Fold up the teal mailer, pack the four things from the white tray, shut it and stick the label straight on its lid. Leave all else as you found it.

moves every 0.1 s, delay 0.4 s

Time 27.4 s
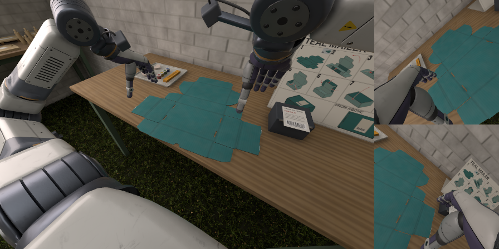C546 R537546319500600500554500584096t515488623i521606624m504606625r487607622l472604602e596507257 L460558351500600500446500416096t515512623i521394624m504394625r487393622l472396602e383558308 E533547

hold
R500498500 L500498500
R500494500e500494500 L500494500e500494500
R500488500e500488500 L500488500e500488500
R500482500e500482500 L500482500e500482500
R500477500e500479500 L500477500e500477501
R500473500e499476499 L500473500e500474501
R500476500e499477499 L500475500e500476501
R500479499e500479500 L500479500e500479500
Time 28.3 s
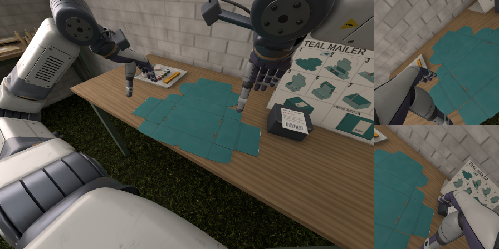C546 R537546319500600500554500584096t515488623i521606624m504606625r487607622l472604602e596508257 L460557351500600500446500416096t515512623i521394624m504394625r487393622l472396602e383558308 E533547

R500479500e500479500 L500479500e500479500
R500480500e500479500 L500480500e500480500
R500479500e500479500 L500479500e500479500
R500480500e500479500 L500480500e500480500
R500479500e500479500 L500479500e500479500
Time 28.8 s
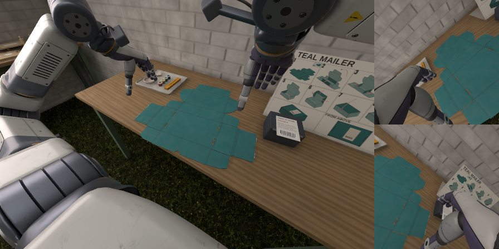C546 R537544319500600500554500584096t515488623i521606624m504606625r487607622l472604602e596507257 L460556351500600500446500416096t515512623i521394624m504394625r487393622l472396602e383557308 E533547

R500480500e500479500 L500480500e500480500
R500479500e500479500 L500480500e500479500
R500479500e500479500 L500479500e500479500
R500479500e500480500 L500479500e500480500
R500481500e500481500 L500480500e500481500
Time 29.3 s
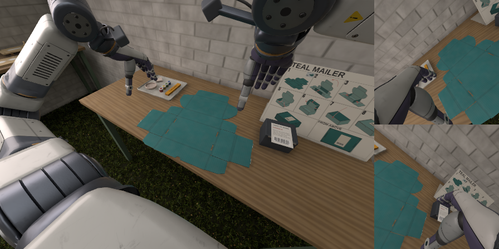C546 R537544319500600500554500584096t515488623i521606624m504606625r487607622l472604602e596507257 L460556351500600500446500416096t515512623i521394624m504394625r487393622l472396602e383557308 E533547

R500481500e500481500 L500481500e500481500
R500482500e500481500 L500482500e500481499
R500481500e500481500 L500482500e500481499
R500483500e501481501 L500483500e500483499
R500486500e501483501 L500486500e500486499
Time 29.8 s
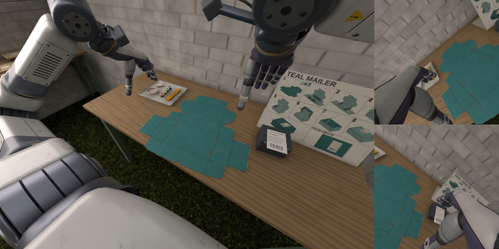C546 R537544319500600500554500584096t515488623i521606624m504606625r487607622l472604602e596507257 L460556351500600500446500416096t515512623i521394624m504394625r487393622l472396602e383557308 E533547

R500493500e501489501 L500492500e500492499
L500498500
hold
hold
hold
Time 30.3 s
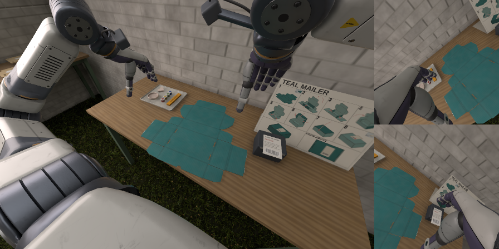C546 R537545319500600500554500584096t515488623i521606624m504606625r487607622l472604602e596507257 L460557351500600500446500416096t515512623i521394624m504394625r487393622l472396602e383557308 E533547

hold
B500501500
B500508500
B500519500
B500533500
B500545500
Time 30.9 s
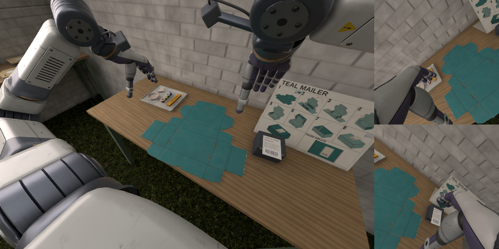C546 R537546319500600500554500584096t515488623i521606624m504606625r487607622l472604602e596507257 L460558351500600500446500416096t515512623i521394624m504394625r487393622l472396602e383558308 E533547

B500554500
B500561500
B500566500
B500567500
B500564500
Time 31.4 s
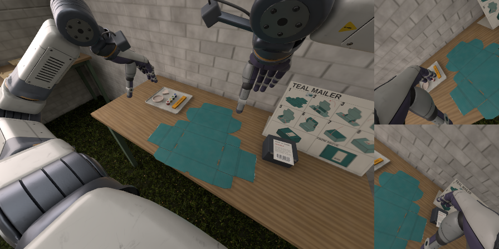C546 R537546319500600500554500584096t515488623i521606624m504606625r487607622l472604602e598507256 L460558351500600500446500416096t515512623i521394624m504394625r487393622l472396602e385558307 E533547

B500560500
B500553500
B500544500
B500532501
B500519500
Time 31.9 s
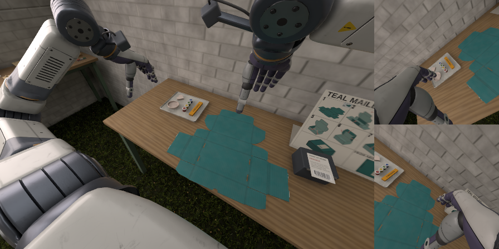C546 R537546319500600500554500584096t515488623i521606624m504606625r487607622l472604602e597507257 L460558351500600500446500416096t515512623i521394624m504394625r487393622l472396602e384558308 E533547

hold
hold
hold
hold
hold
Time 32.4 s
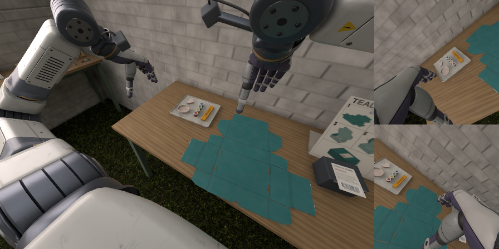C546 R537546319500600500554500584096t515488623i521606624m504606625r487607622l472604602e597507256 L460558351500600500446500416096t515512623i521394624m504394625r487393622l472396602e385558307 E533547

hold
hold
hold
hold
hold
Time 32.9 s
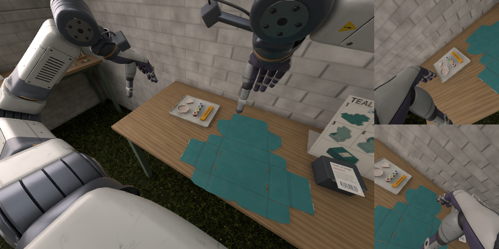C546 R537546319500600500554500584096t515488623i521606624m504606625r487607622l472604602e596507257 L460558351500600500446500416096t515512623i521394624m504394625r487393622l472396602e384558308 E533547

hold
E488501
E461504
E428508
E401511
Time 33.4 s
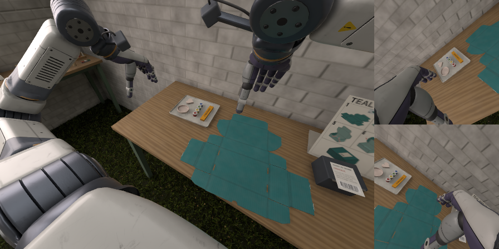C546 R537546319500600500554500584096t515488623i521606624m504606625r487607622l472604602e596507257 L460558351500600500446500416096t515512623i521394624m504394625r487393622l472396602e383558308 E533547

E392512
E405510
E437506
hold
hold
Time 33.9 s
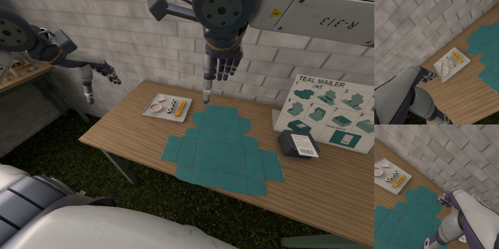C548 R509545327500600500528500596096t515488623i521606624m504606625r487607622l472604602e583506284 L426557335500600500472500404096t515512623i521394624m504394625r487393622l472396602e365557272 E516548

hold
hold
hold
hold
hold
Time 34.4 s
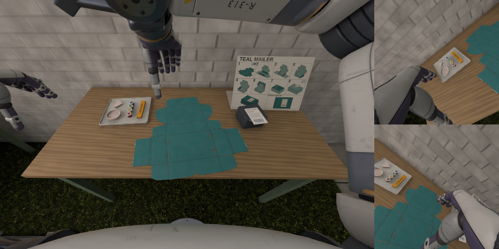C550 R481545326500600500500500600096t515488623i521606624m504606625r487607622l472604602e564506306 L399556312500600500500500400096t515512623i521394624m504394625r487393622l472396602e358556234 E500550

Lt514491502i501494498m500497500
Lt545465498i502482491m500486497r499494498l499499499
Lt559434481i504473484m500477494r498484493l497496498
Lt542414461i505470477m500466485r496469483l493489492
Lt502418453i503480483m500472484r497475485l490481483
Lt480446468i502489489m500479484r497481484l492487488
Lm500489490r498491490l495493493
Lt489492496l497497496
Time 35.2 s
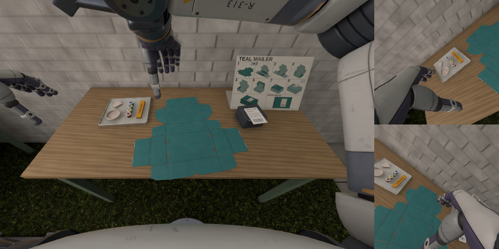C550 R481545326500600500500500600096t515488623i521606624m504606625r487607622l472604602e564506306 L399556311500600500500500400086t559481621i523379617m504380623r487386619l471396603e358556234 E500550

Lt494497499i500497496r500497497
Rt515509502i501506498m500502500 Ll499498497
Rt545536498i502518491m500514497r499507498l499501499
Rt559566481i504527484m500523494r498516493l497504498
Rt541586461i505530477m500535485r496530482l493511492
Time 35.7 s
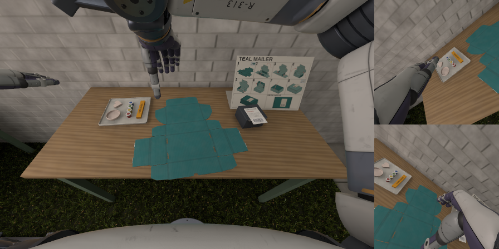C550 R481545326500600500500500600096t515488623i521606624m504606625r487607622l472604602e564506306 L399556311500600500500500400029t560398575i527359601m504348603r482357599l461380589e358556234 E500550

Rt502582453i503520483m501529484r496525485l490519483
Rt480554468i502511489m501518487r497520485l492513488
Rm500511490r499510490l495507493
Rt488508498l497503496
Rt494503499i500503496r500502497
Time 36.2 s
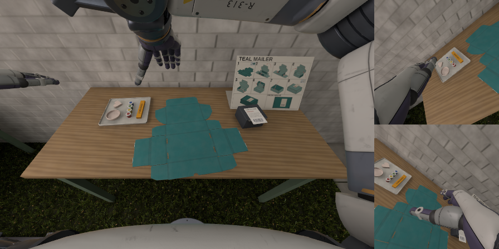C550 R481545326500600500500500600067t578549607i525631610m504631619r485624614l469607600e564506306 L399556311500600500500500400027t555396574i526359600m504347602r483355597l460377585e358556234 E500550

R500501500499500501500l499502497
R499504499497501503500m500501499
R499509497494502506500
R498513495490503509500m500501498e510512505
R497516493485505513500e514517506
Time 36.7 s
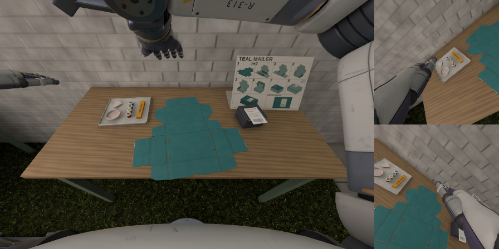C550 R481545326500600500500500600029t557603575i527641600m504654602r483645597l460621587e564506306 L399556311500600500500500400027t555396574i526359600m504347602r483355597l460377585e358556234 E500550

R496519491481507516500e517523508
R496520489477509519500m500501498e521529509
R495520486473512521500m500501498e524534508
R496519484469515523500m500502497e526538506
R496515484465518524500e529544504
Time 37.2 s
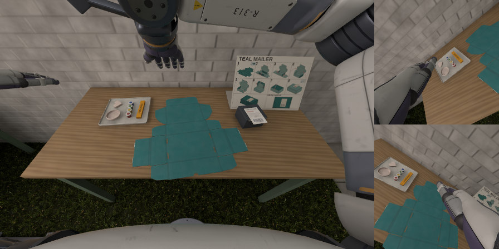C550 R479550324487598486504514599028t555604574i526641600m504653603r483645597l460623585e568511308 L399556311500600500500500400027t555396574i526359600m504347602r483355597l460377585e358556234 E500550

R497510485460521525500m500503496e533546500
R500507488456524525500e533551496
R503502493452527524500e534552491
R507499499448529522500e536552485
R512498507444530520500e537550479
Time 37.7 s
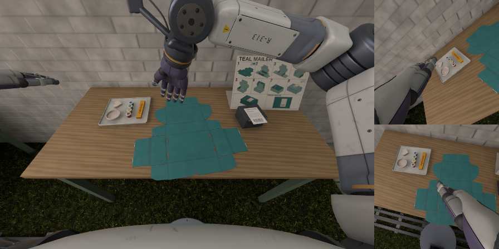C550 R476558315446569452510562578026t555604574i526641600m504651605r483645597l460623585e580528311 L399556311500600500500500400027t555396574i526359600m504347602r483355597l460377585e358556234 E500550

R518500515442531519500e536550473
R524504523439531517500
R530510529437531515500
R536517533435530514500
R542527534435529513500
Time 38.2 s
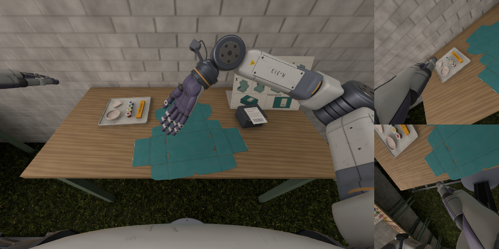C550 R476556313408495461495600499026t555604574i526641600m504651606r483645597l460623585e597554306 L399556311500600500500500400027t555396574i526359600m504347602r483355597l460377585e358556234 E500550

R547536533436529513500e530527452
R550545530436528513500e528522451
R552551524438527513500e525514452
R553557517441526512500e523506454
R552559509444526511500e521500457
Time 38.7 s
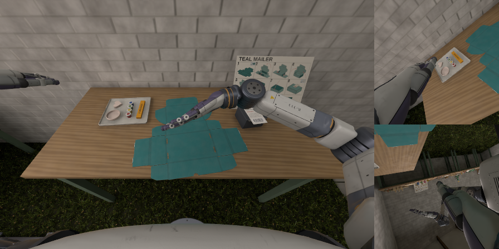C550 R492562331414470541450542425026t555604574i526641600m504651606r483645597l460623585e615574287 L399557311500600500500500400027t555396574i526359600m504347602r483355597l460377585e358557234 E500550

R550560501447525510500
R548557494452524510500
R545554488456523509500
R541550484460522507500
R536544481465520506500
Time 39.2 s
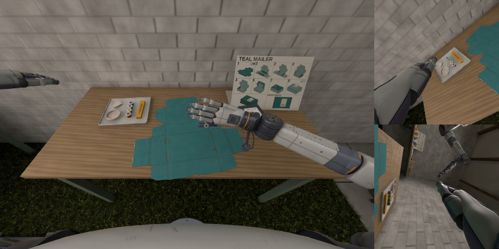C550 R520590343447528580419456462026t555604574i526641600m504651606r483645597l460623585e628579263 L399556311500600500500500400027t555396574i526359600m504347602r483355597l460377585e358557234 E500550

R531538480470518505500
R526532481475516504500
R521524483480513502500
R516518486485510501500
R511512490490507501500
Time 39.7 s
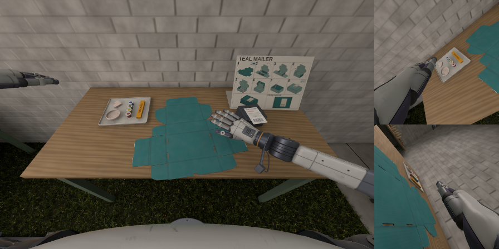C550 R543619336467576556427442536026t555604574i526641600m504651606r483645597l460623585e634574248 L399556311500600500500500400027t555396574i526359600m504347602r483355597l460377585e357556234 E500550

R506506495494503501500
R502502498498501500500
hold
hold
R500500500
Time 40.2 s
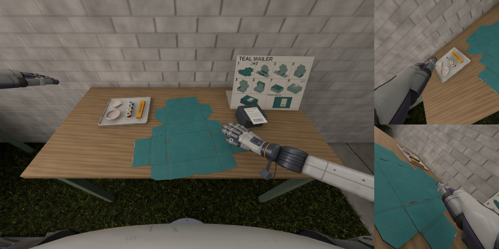C550 R553631328473590535440456567026t555604574i526641600m504651606r483645597l460623585e636570242 L399556311500600500500500400027t555396574i526359600m504347602r483355597l460377585e358556234 E500550

hold
hold
L500503502
L500506504500499500500
L500510507
L500514510501498500500
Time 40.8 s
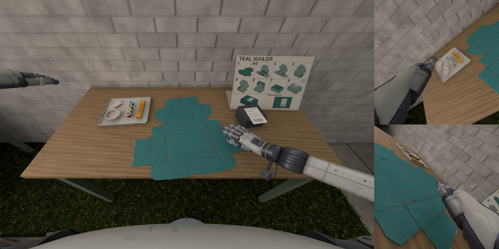C550 R554632327473591533442458569026t555604574i526641600m504651606r483645597l460623585e637569242 L399556311500600500500500400027t555396574i526359600m504347602r483355597l460377585e358556234 E500550

L501519512e501509502
L502523514501498500500e502512505
L503526515e502511504
L505529516502499501500e502510503
L508532516e502511504
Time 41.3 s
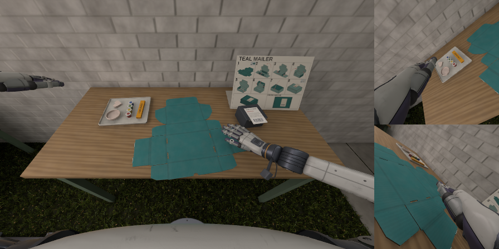C550 R554632327473591533442458569026t555604574i526641600m504651606r483645597l460623585e637569242 L399561315500600501502501400027t555396574i526359600m504347602r483355597l460377585e358557234 E500550

L510534517503500501500e503513505
L513537516503502501500e503513504
L516539515503503501500e503515504
L520540513503504501500e504516506
L523539511503505501500e504516507
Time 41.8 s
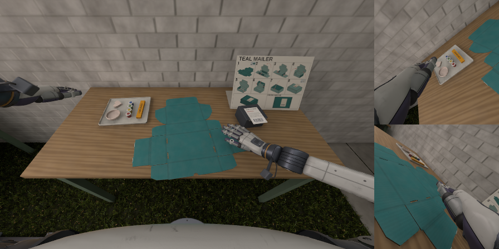C550 R554632327473591533442458569026t555604574i526641600m504651606r483645597l460623585e637569242 L401575323499600502504502400027t555396574i526359600m504347602r483355597l460377585e358562236 E500550

L527539508503506500500e504515507
L530538505504507500500e505515507
L534536503504509500500e504513507
L535534500504510500500e505512508
L536532497503510499500e505511508
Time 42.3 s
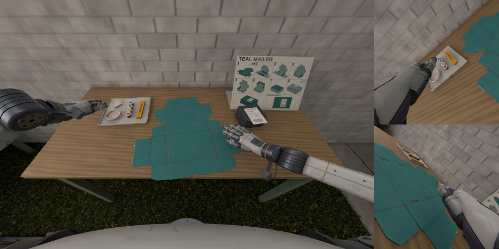C550 R554632327473591533442458569026t555604574i526641600m504651606r483645597l460623585e637569242 L411596330497600507497507400027t555396574i526359600m504347602r483355597l460377585e360569239 E500550

L536529494503510498500e505510507
L536525492503511498500e504508507
L534523490503510498500e504508507
L532520490503510498500e503507507
L529517489502509498500e503506506
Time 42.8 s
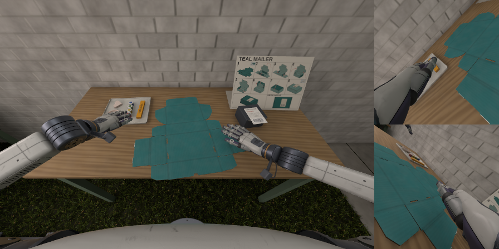C550 R554632327473591533442458569026t555604574i526641600m504651606r483645597l460623585e637569242 L428613330499599514481513403027t555396574i526359600m504347602r483355597l460377585e363576243 E500550

L525513489502508498500e503504505
L521510490501507498500e502503504
L516508492501506498500e502503503
L511505494501504499500e501502502
L506503496e501501501
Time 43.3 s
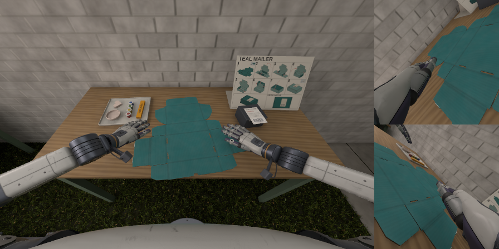C550 R554632327473591533442458569026t555604574i526641600m504651606r483645597l460623585e637569242 L445624325505598518465518408027t555396574i526359600m504347602r483355597l460377585e365580246 E500550

L503501498500501499500
hold
hold
hold
R493517500498507499500 L504523498505497498500
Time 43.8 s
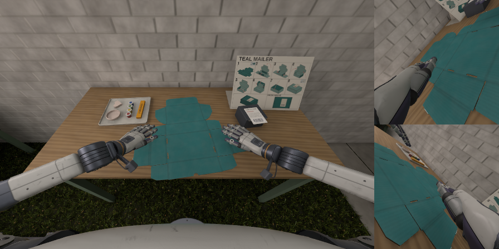C550 R554632327473591533442458569026t555604574i526641600m504651606r483645597l460623585e637569242 L451627322508598519459521411027t555396574i526359600m504347602r483355597l460377585e366582248 E500550

R488535499497514498500e484550492 L509546496511495496500
R487546498496515498500e478558489 L511560493512495495500
R491543499498511498500e477548489 L508557494510496496500
R495536499499506499500 L504545495
R498527500 L502530497
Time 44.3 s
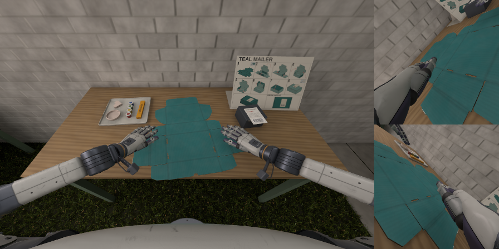C550 R553634327474591533443458571026t555604574i526641600m504651606r483645597l460623585e636572241 L452629322510597521460523412027t555396574i526359600m504347602r483355597l460377585e366583247 E500550

R500518501 L500518500501500500500
R500514501i501502497m500502497 L499514503i501498498
R497511504498502499500i501502498m500501498 L495510514499502500500i501499498m501500501
R493509510498504499500i501501498r500499501 L490508528498505501500m501502502
R489507512497507499500 L487506537497507501500i501500500r499502502
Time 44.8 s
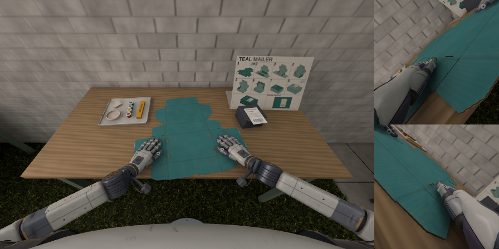C550 R549654327482593533455462581027t555604574i526641600m504651605r483645597l460623585e626594237 L456654320513593535466537413028t555396574i526359600m504347602r483355597l460377585e375600234 E500550

R487506511496509499500i501500499m501500499 L486506537497507501500i500501500m500501502r499502503
R486506509496509498500m501499500 L486505537496507501500m499503504r499503503
R487506509496507498500i501500499m501499499 L487505535496506501500i499501500r499503504
R491506507496504499500i501499499m501499499r500498503 L490505524496504502500i499501500r499503503
Ri501499499m501499500 L494506511i499502500m499504504r499503504
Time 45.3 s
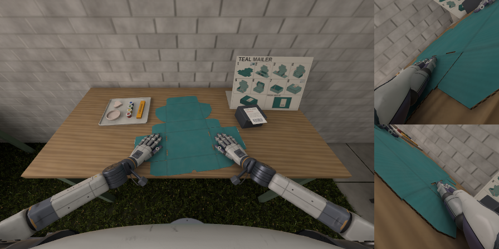C549 R546656331483591537462459583030t555604574i526645596m504655600r482646596l460623585e621601236 L453656331517591537460541418031t555396574i528354595m505344599r483353595l460377585e375600239 E500550

Ri501500499m501499499 Li499501500m499504505
Ri501500497m501500497r500497504 Li499500499m499505506r500504504
Ri501501497m501501497 Li499501499m499506507r500502503
R499497501i502501496m500501496r500497504 L498492501i499501499m498505506r500503503
R500483501497500499500i501501497m500497501r500497503 L498469501i499501500m498506506r500504504
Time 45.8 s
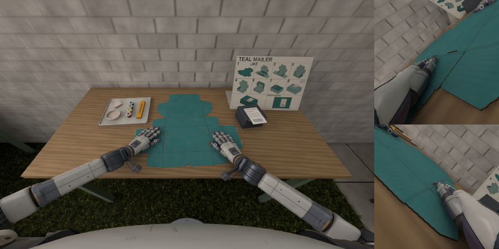C549 R542656334486591538469459586031t555604574i527645596m504655600r482646596l460623585e614608236 L449656342520592535453540422031t556396574i528355594m505345599r482354596l460377585e373595251 E500550

R500471501i500498502m500498502 L499445502i500503504m498505506r500504503
R500466500i499495507m500498504r500499501 L500430500i500502504m500499499r500502501
R500474499i498495508m500499504r500501499 L500442498i500502504m501497497r500496494
R500487500i499498504m500498504 L500469499i500501503m501497496
Rm500499502 Li500500501e498493503
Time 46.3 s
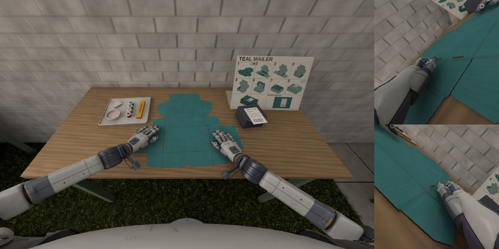C550 R543652333487592536469462587031t555604574i528646591m505655598r482644599l460623585e616607236 L449648341519592533453538420028t556396574i526356593m503350605r483359602l460377585e371591251 E500550

Ri500502499 Li500499499
hold
R500500499 Li500499499
Lt510507504i498504505m500508508r499497497
Lt523532520i494516515m499543524r500522514l501508507
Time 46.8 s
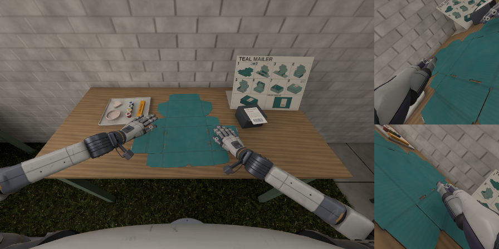C550 R542643333487593535469462587028t555604574i527642598m505653602r482645598l460623585e619603240 L449630341518593532453537420028t556396574i526358598m504347602r483358602l460377585e366577254 E500550

Lt514562538i491526521m500590510r504572516l505538519
Lt480585546i491532521m502595471r507597483l515574503
Lt446583532m503563452r506573453l517572469
Lt450557513r503531450l506544459
Lt466530500m501504488r501505475l506510470
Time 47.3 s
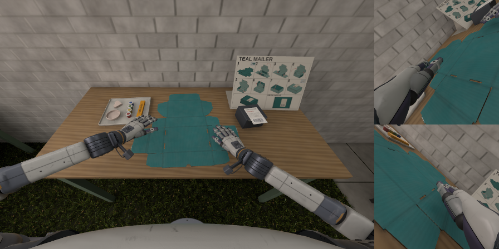C550 R542643333487593535469462587029t555604574i527644597m505653602r482645598l460623585e619603240 L449630341519593532453537420027t572413585i522366607m503374621r483370611l461382590e365577255 E500550

Lt486513497m500501494l504500493
R498500502 L501500502t492496499i500505501m500500496l502500496
R490500515499497500500 L504500514499503502500t496487500i500512501r500500499l501500498
R481500528499493499500 L507500528498507504500t498488500i500512501
R476500537499492499500e487502543 L509499537497510505500t500491497i500508499
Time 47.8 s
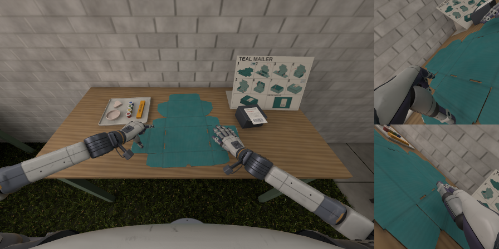C550 R542643333487593535469462587029t555604574i527644597m505653602r482645598l460623585e619603240 L449630341519593532453537420067t521509624i515395624m506457578r490460567l477461562e365577255 E500550

R475501537499492499500 L509499538497510505500t500490490i500509489
R475500536499492500500 L509498536497510505500t500488483i500511484
R475500535499492500500 L509499534497509505500t500491486i501510484
R475500536499492500500 L509499535497509506500t500497492i500503493
R475500537499492500500 L509500536497510506500t500499499i500500501
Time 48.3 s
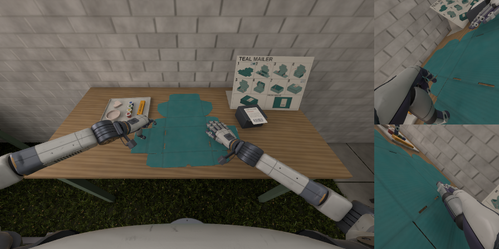C550 R535644344486593533461464585029t555604574i527644597m505653602r482645598l460623585e615604251 L451630352516595527443532424046t516495623i515410625m506457574r490460566l478461560e369576264 E500550

R475500537499491499500 L509499536497510506500t500495499i500504500m500500498r500500498l501499498
R475500536499492499500 L509499535497509505500t500498500i500502499m500500499r500499500l500500499
R475500535499492500500 L510499534497509505500t500495499i501506497m500500498r500500498l500500498
R475500535499492500500 L510499535497510505500t500502499i500499498m500500501r500500501l500500501
R476500536500492500500 L509502534498510506500i500498499
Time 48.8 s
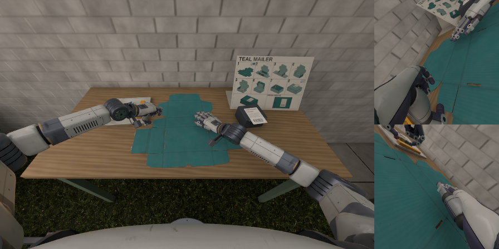C550 R522644362482594528448466579029t555604574i527644597m505653602r482645598l460623585e606603272 L456630370511597520428521433030t516484608i515421611m506457574r490460566l478461560e378571283 E500550

R476502535500492500500 L508507532498509505500
R480510529499494500500 L505518521499505503500
R485516522500495500500 L503526509500502502500
R491514512 L500522502
hold
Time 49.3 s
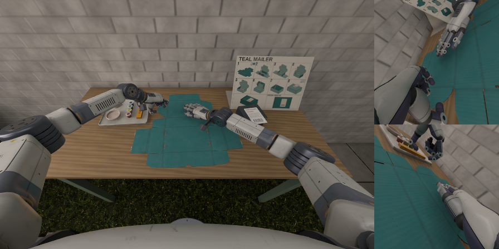C550 R509644381479595524437468571029t555604574i527644597m505653602r482645598l460623585e593595292 L460630387505599513417511446027t516483607i516423608m506457574r490460566l478461559e395572299 E500550

L499500500500500500500
hold
hold
hold
R501510500 L500507500e501500501
